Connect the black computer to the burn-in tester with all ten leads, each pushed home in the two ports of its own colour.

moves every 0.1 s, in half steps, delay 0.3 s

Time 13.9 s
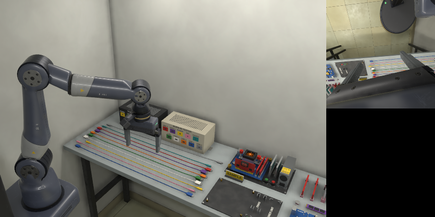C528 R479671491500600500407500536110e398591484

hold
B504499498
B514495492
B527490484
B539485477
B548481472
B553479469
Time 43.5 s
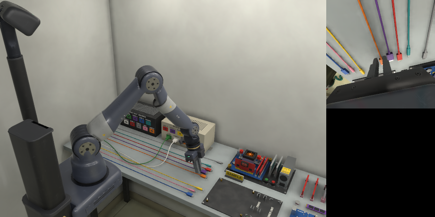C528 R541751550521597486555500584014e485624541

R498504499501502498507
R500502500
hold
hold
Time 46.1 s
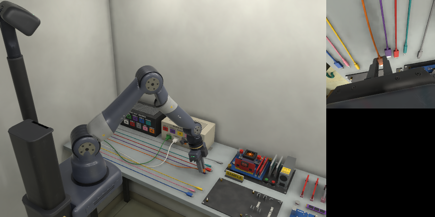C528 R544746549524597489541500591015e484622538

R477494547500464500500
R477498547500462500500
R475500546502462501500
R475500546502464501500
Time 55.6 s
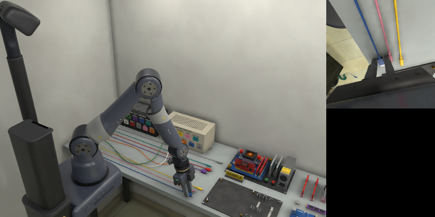C528 R526754516521597486555500583023e485618521

hold
hold
R498488499
R499472502498496499500
R500456514500484500500
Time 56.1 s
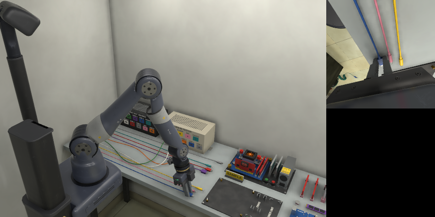C528 R527754516521597486555500583015e485618521

R499450531500470500500
R500460548500464500500
R503474562500462500500
R504488567500462500500
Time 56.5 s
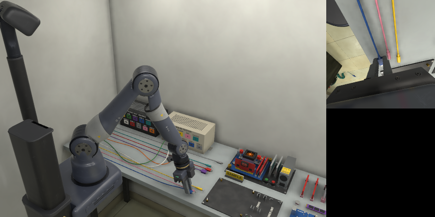C528 R527747518523597488548500588015e479612522

R504494570500462500500
R504498570502462501500
R503500569502462501500
R501500568500464500500
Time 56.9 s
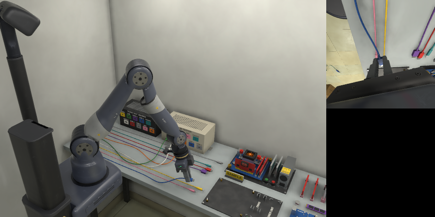C528 R527743531525597494521501598015e475610528

R503498569501464498500
R503498569503462499500
R503500569502462501500
R503500569500464500500
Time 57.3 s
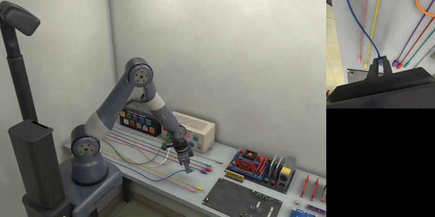C528 R528742547526597501493501600015e475611534

R503500569500462500500
R503498569500462500500
R503498569500462500500
R504498567500464500500
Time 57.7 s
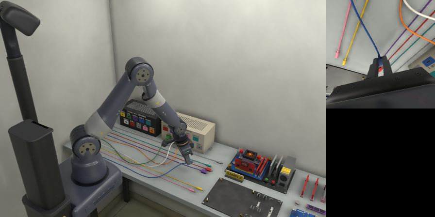C528 R529743562524597509465500594015e475613540

R503498569502464501500
R503500569503462499500
R503502564501462498500
R506506557500462500500
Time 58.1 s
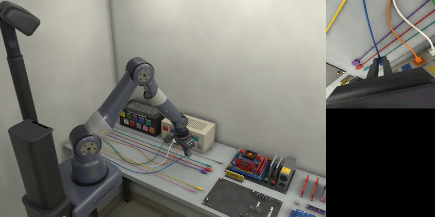C528 R529742577521597515440501580015e476616546

R508512546500466500500
R507514529500480500500
R505512515
R502506504
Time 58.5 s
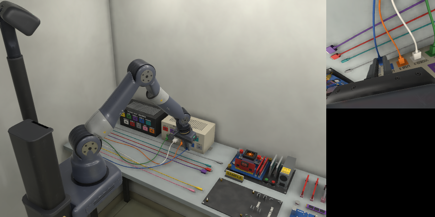C528 R530743590516597520422500562015e477620551

hold
hold
R498498499
hold
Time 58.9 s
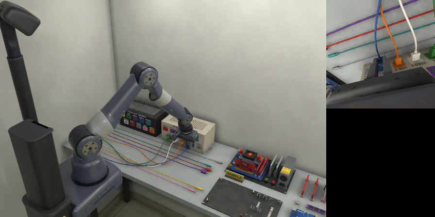C528 R532746594514597521416500555015e479623553

hold
hold
R499498497
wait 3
R500498500502498501500
R501498503
R502498504
R503498507
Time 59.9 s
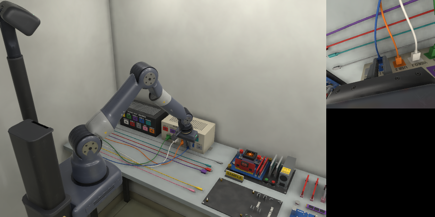C528 R532746594514597522416500554015e479623553

R505498510
R507500512
R508498513501500498500
R511498517
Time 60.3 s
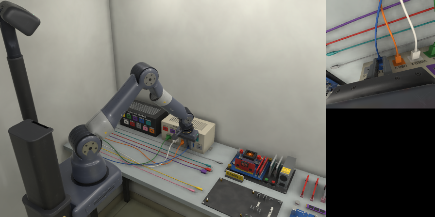C528 R532746596513597521416500554015e479624554

R514498519
R516498523
hold
hold
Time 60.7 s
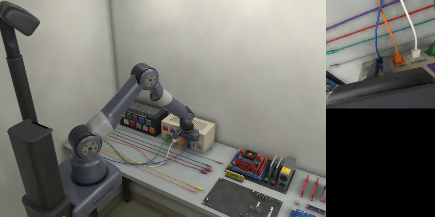C528 R533746596513597520416500554015e480625554

R506498509
R503498502
R499498497
R498498496
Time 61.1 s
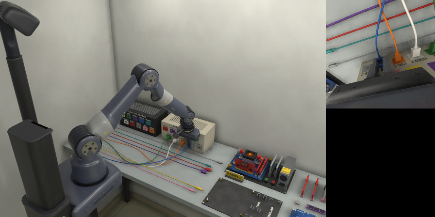C528 R533746597513597520416500554015e480625555

R498498496
hold
hold
R498498496500500500510
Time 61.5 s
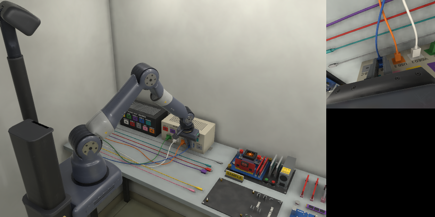C528 R533746597514597522416500554015e479625554

R498498496500500500508
hold
hold
R496490495
R494476491
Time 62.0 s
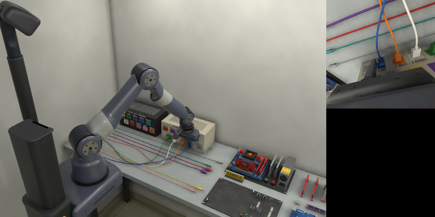C528 R533746597514597522416500554023e479624554

R497468486500508500500
R504466483500524500500
R513470480500534500500
R520478477500536500500
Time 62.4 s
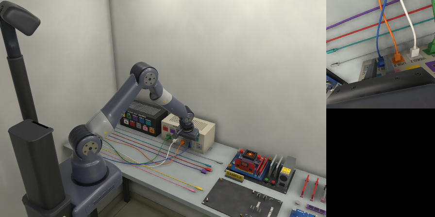C528 R533744596514597522416500554023e478623553

R526488474500536500496
R531494475500536500500
R531498478500536500500
R533498479500536500500
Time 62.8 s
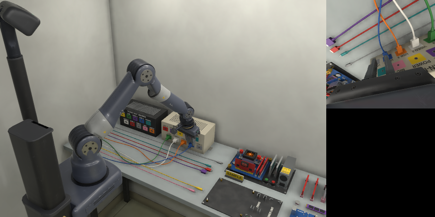C528 R536737591519597518432500574023e476619550

R531498478500536500500
R533498476500536500500
R533498476500536500500
R531498478498536499500
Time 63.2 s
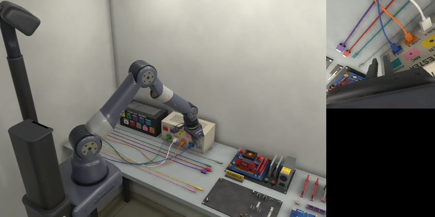C528 R543737587522597513452500588019e478620549

R531500478498536499500
R531500478501536498500
R531500478501536498500
R531500478500536500500
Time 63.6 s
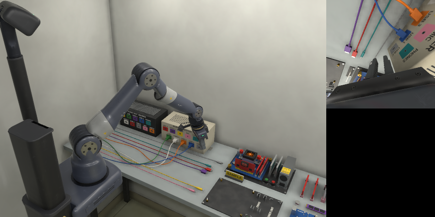C528 R550737582525597506478500597019e481623549

R531500478500536500500
R531502478500536500500
R531504478500536500500
R531508478500534500500
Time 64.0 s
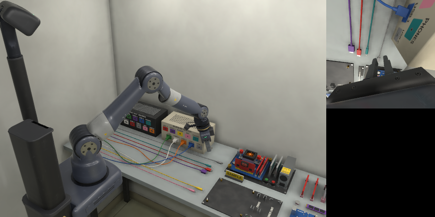C528 R558737577526597498509500600019e485627548

R529512481500536500500
R523520484500536500500
R515518488499526497500
R506508494499512497500
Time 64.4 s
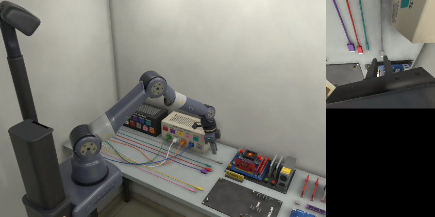C528 R565739573524597491535500594019e490634548

hold
R498498499500500500500
hold
hold
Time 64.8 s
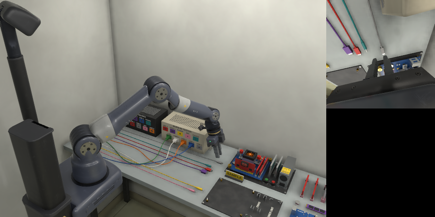C528 R568742571523597487550500587019e492637549

R499506502508502513500
R499514504515502524500
R501520506516502530500
R499518509517502528500
R499518509519502529500
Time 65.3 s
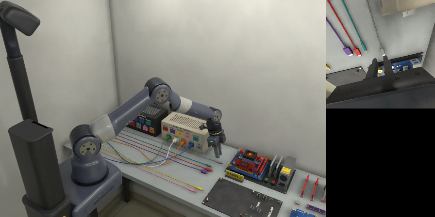C528 R569743571516598491551500586019e493639548

R500518507519500526500
R501524503511500517500
R497528501
R497524501
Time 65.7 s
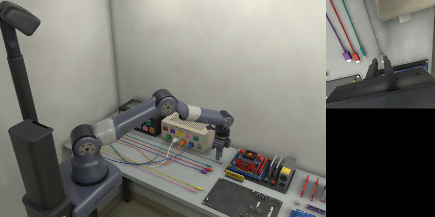C528 R569748573494600504552500585019e500651545

R497516498
R494510491501492498500
R489502483499482497500
R488498482495480490500
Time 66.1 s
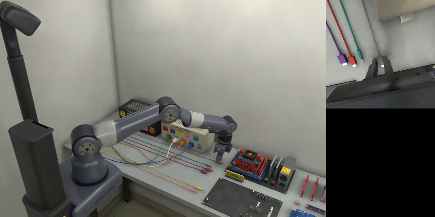C528 R569753574489599506552500585019e502660544

R488498485490486479500
R490498489487492472500
R494496494485496469500
R497496498484500466500
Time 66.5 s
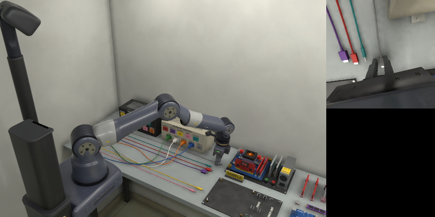C528 R567754571494600503542500591019e502656543

R498496499485500469500
R498498499492500480500
R498502499
hold
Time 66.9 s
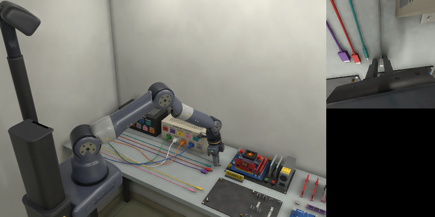C528 R566754569521597491539500592019e495642548

hold
R498500499500500500481
hold
hold
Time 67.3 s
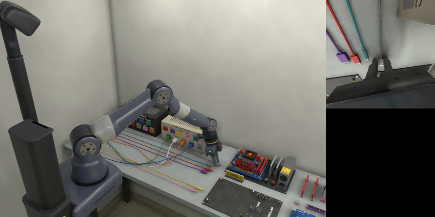C528 R566754569524597490540500592019e494642549

hold
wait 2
R499486502
R497474501500498500500
R494466501500484500500
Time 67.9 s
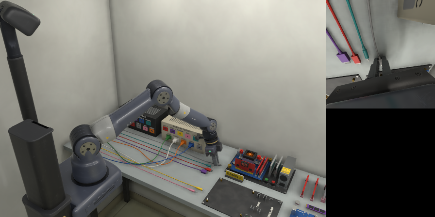C528 R566754569524597490540500592011e494642549

R492468502500470500500
R488468507500464500500
R482474510500464500500
R478480512500464500500
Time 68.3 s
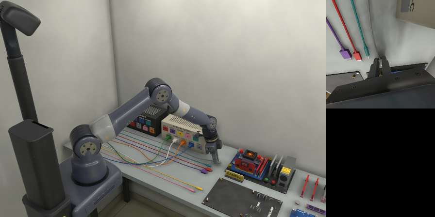C528 R566749570525597492532500595011e492637547

R477484514500464500500
R473486516502464501500
R473490516502464501500
R473492516500464500500
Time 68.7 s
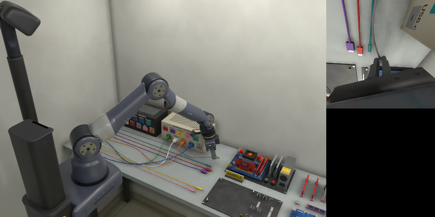C528 R562745572526597498508500600011e489632547

R472496517500462500500
R470496516500464500500
R473498516500464500500
R473498516500464500500
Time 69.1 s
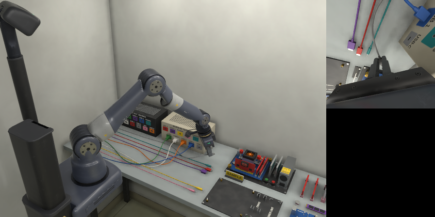C528 R556743576525597506477500597011e486627546

R472498517500464500500
R470498516500462500500
R472500517500462500500
R472500517502464501500
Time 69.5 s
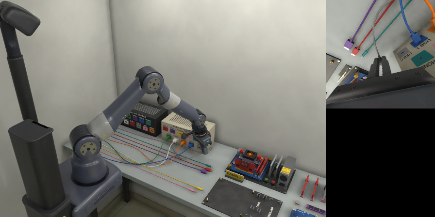C528 R550742580523597513451500587011e484624546

R475502517502464501500
R479506517500464500500
R484512521500466500500
R493512517500478500500
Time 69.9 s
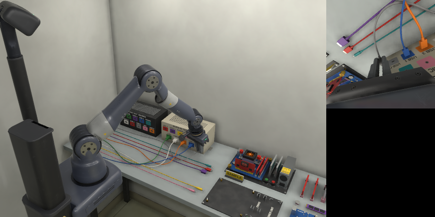C528 R545743583519597518431500572011e483623547

R500512512
R501506506
hold
hold
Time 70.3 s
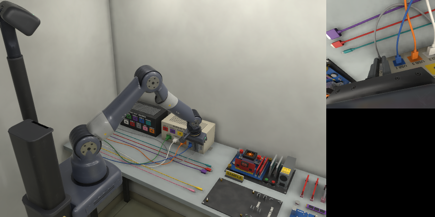C528 R542745588514597522416500554011e484626548

hold
R500498500
R501498503
R503498507
R503500509
R505498510
